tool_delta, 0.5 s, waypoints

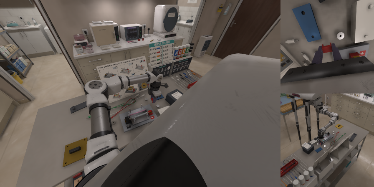R 102 555 505, -1 100 0, 38 0 -93, 29. Base. Camera 601, 0 69 72, 100 0 0

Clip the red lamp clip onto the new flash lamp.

R446566452500500499490 B500500500
